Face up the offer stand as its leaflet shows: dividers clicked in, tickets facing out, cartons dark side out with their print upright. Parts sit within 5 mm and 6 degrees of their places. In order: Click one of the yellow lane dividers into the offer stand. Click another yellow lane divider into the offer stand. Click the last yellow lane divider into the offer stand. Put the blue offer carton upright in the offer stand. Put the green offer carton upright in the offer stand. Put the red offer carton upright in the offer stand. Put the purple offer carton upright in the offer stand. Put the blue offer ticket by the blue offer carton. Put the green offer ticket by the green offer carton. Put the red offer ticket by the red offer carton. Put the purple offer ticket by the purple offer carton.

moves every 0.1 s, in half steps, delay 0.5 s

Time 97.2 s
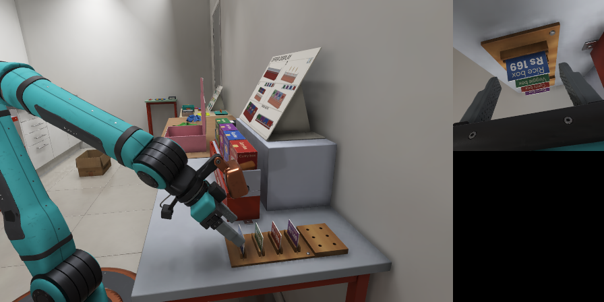C517 R507589377566575510486500599079

R498494500500500500494
R500464500
R499432506
R484410526
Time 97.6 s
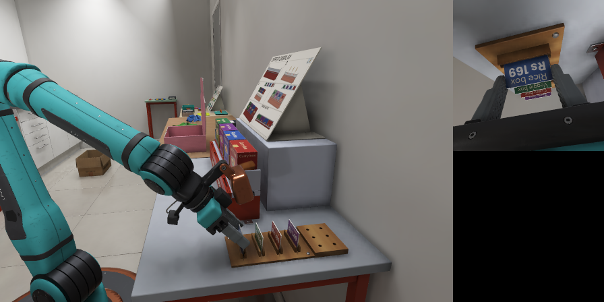C517 R509592377566574510486500599059

R468410550498500498500
R446424579
R433442601501500496500
R428456609
R432462610
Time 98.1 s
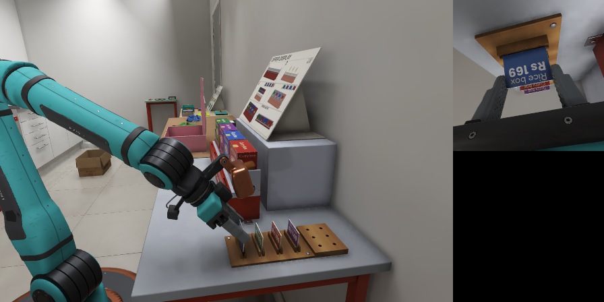C517 R509584378566574510486500599059

R445470605502498498500
R456476603
R468482601502498498500
R476484600
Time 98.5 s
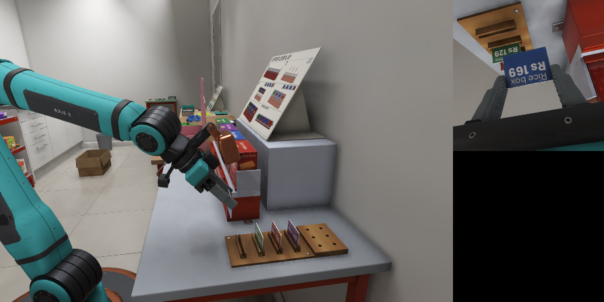C517 R499572392567573509486501599059

R488490601
R495492606502498498500
R504496616
R511498625
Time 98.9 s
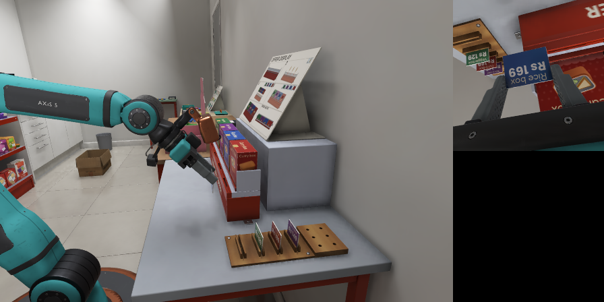C517 R490567409568572509486501599059

R518506628
R527516625500498498500
R529524605
R528528573
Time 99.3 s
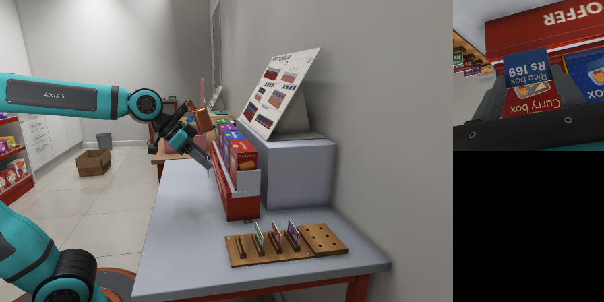C517 R487564430569571510486500599059

R521524539
R512514516
hold
hold
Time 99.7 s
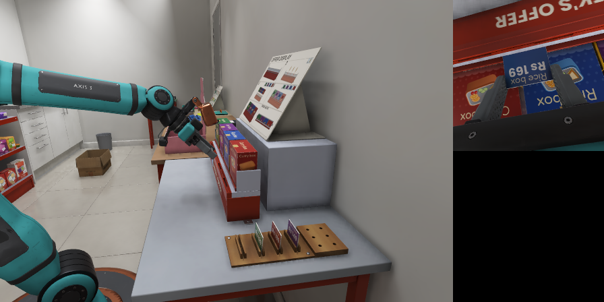C517 R490565449570571510486500599059

hold
R498506500500500498500
R498514502501500496500
R498520502
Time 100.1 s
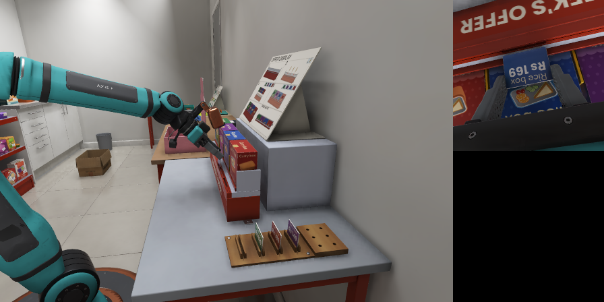C517 R495569459570570510485500599059

R498522500
R498520500
R498516500
hold
hold
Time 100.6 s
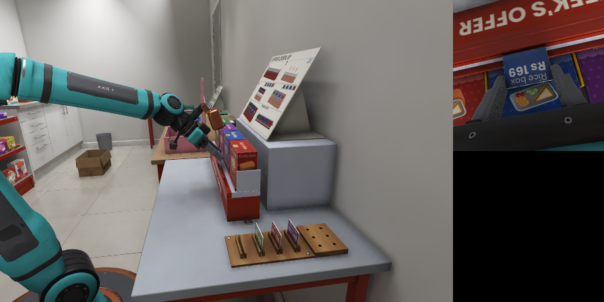C517 R495571459571569511485500599059

hold
R498500500500500500514
hold
hold
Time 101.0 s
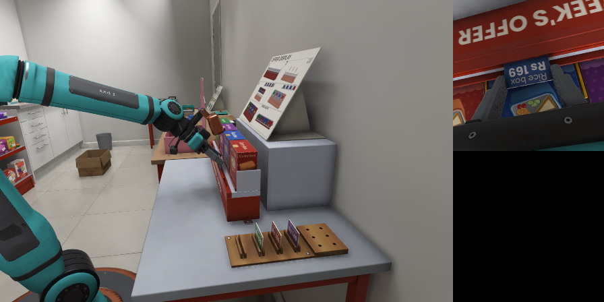C517 R495575459571569511485500599059

hold
R484484498
R461462492
R447450474
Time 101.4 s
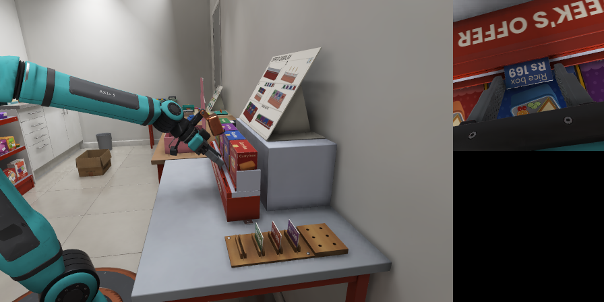C517 R495575459571569511485500599073

R449454448
R466470418500500502500
R480484394499500504500
R490496383499500504503
R496500384499502504500
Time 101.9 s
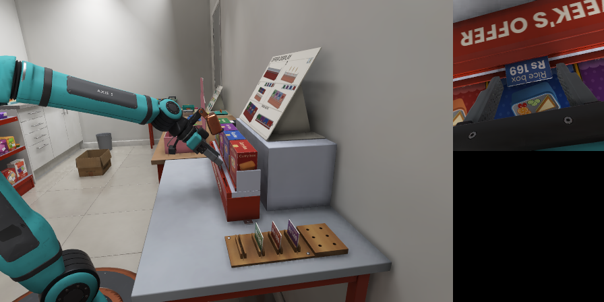C517 R492573459571569511485500599073

R503504391
R510508398497502504500
R519514402
R527516403
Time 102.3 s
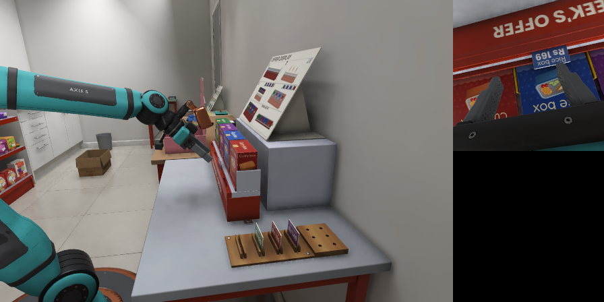C517 R485566443570570511485500599073

R535520402498500502500
R543526401499502504500
R554532399499502504503
R565538395497502504500
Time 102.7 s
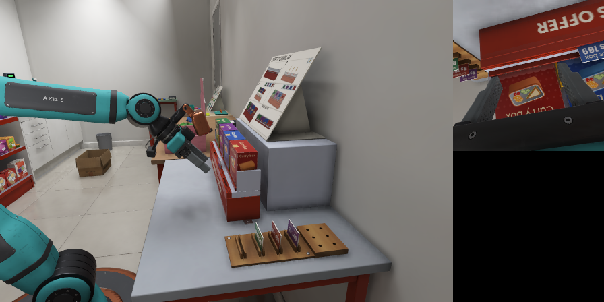C517 R485567425569571511485499599076

R571542391
R575544394497502504500
R569540403
R554532425
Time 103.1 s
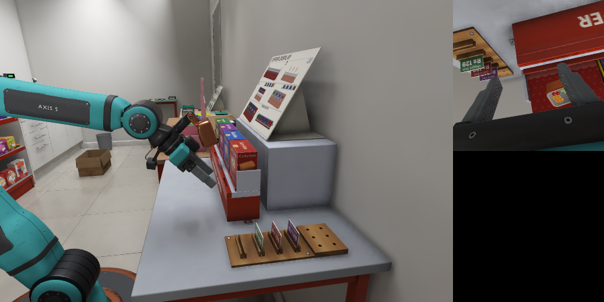C517 R492572406567573511485499599076

R536522449498500502500
R518510474
hold
R500500498
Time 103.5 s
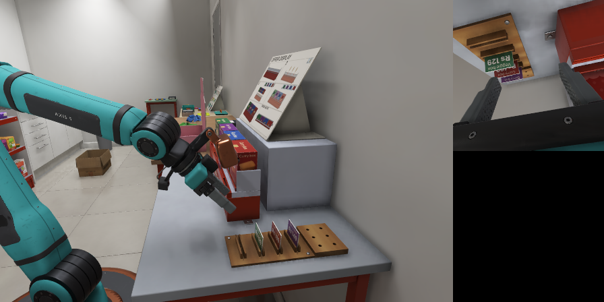C517 R505579387566574510485499599079

hold
hold
R516518502
R532536505500500498500
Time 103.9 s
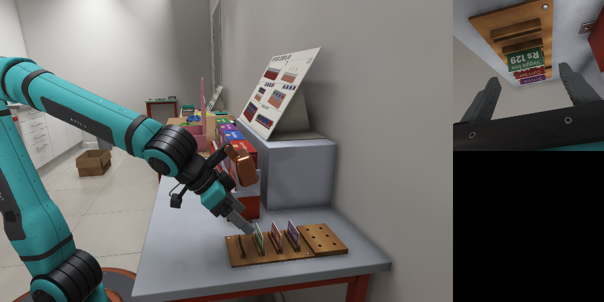C517 R511583378565575510485500599079

R540544504
R532536503
R520522501500500498500
R510514501500500498476
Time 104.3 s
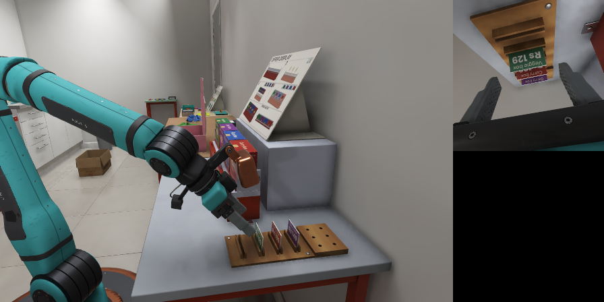C517 R512584378565575509485500599079

R504504501
hold
hold
R500492500
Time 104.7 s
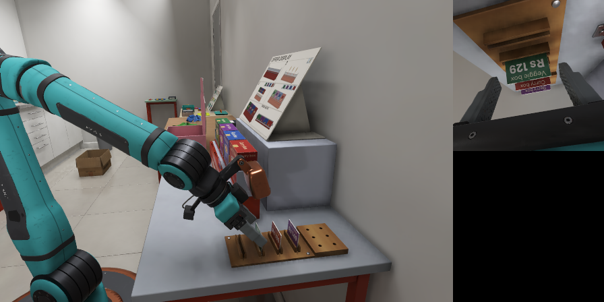C517 R518591378566575510485500599079

R500464502500500500494
R499432504
R483408518
R464404537
R438414562500500498500
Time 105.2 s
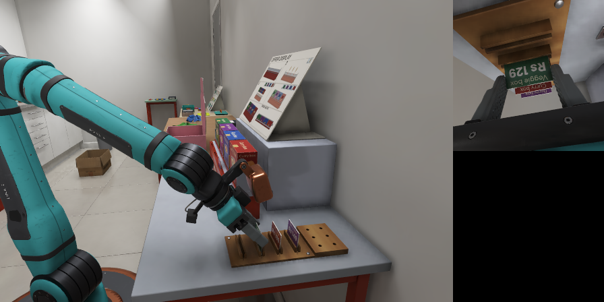C517 R519592378566574510485500599059

R422430579
R415446597
R422460608
R435472612502500498500
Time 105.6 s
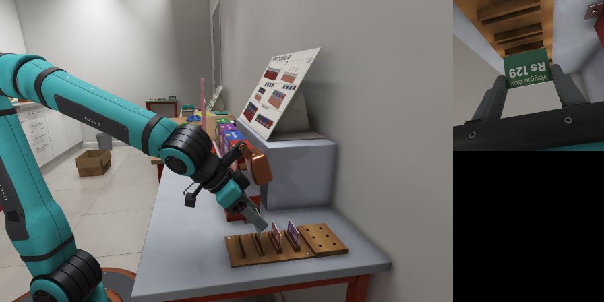C517 R518580380566574510485500599059

R446482610
R457488607
R461492608
R467496609
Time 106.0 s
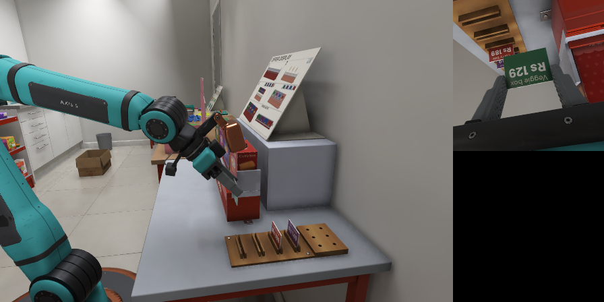C517 R503567398567574509486501599059

R467498609
R469500609502498500500
R471500611
R470500613502498498500
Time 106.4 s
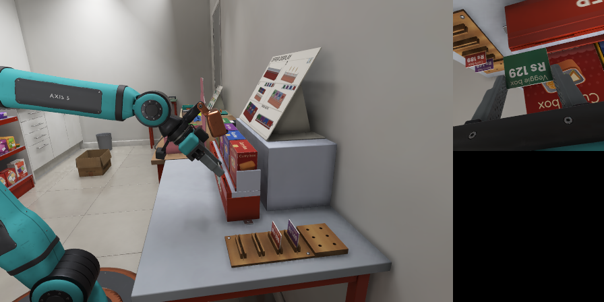C517 R495565415568573509487501599059

R470500617
R467500623
R466500627
R463502632500498500500
